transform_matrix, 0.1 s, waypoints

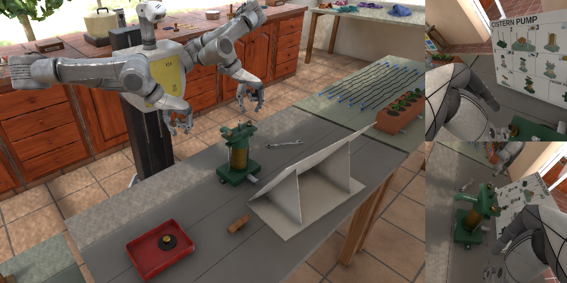R 595 -227 265, 0 0 -100, 51 86 0, 11, tips 15 31 134, 16 70 135, 7 47 80, -11 43 71. L 658 37 274, 6 -7 -100, -65 -76 1, 16, tips 15 -28 134, 17 -74 135, 7 -47 80, -11 -44 71. Base. Camera 1269 -652 765, -63 53 -57, 65 76 -3
right matrix: -0.860 0.511 -0.002 0.595 0.511 0.860 -0.003 -0.227 0.001 -0.004 -1.000 0.265; gripper: 0.011; thumb: 0.015 0.031 0.134; index: 0.016 0.070 0.135; middle: 0.007 0.047 0.080; ring: -0.011 0.043 0.071
left matrix: 0.757 -0.651 0.061 0.658 -0.647 -0.759 -0.067 0.037 0.091 0.011 -0.996 0.274; gripper: 0.016; thumb: 0.015 -0.028 0.134; index: 0.017 -0.074 0.135; middle: 0.007 -0.047 0.080; ring: -0.011 -0.044 0.071
base: 0.000 0.000 0.000

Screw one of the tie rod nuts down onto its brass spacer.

right matrix: -0.857 0.515 0.000 0.596 0.515 0.857 -0.001 -0.227 0.000 0.000 -1.000 0.265; ring: -0.011 0.044 0.071
left matrix: 0.809 -0.585 0.054 0.658 -0.584 -0.811 -0.043 0.037 0.069 0.004 -0.998 0.275; gripper: 0.013; thumb: 0.015 -0.029 0.134; index: 0.016 -0.071 0.135; ring: -0.011 -0.044 0.069
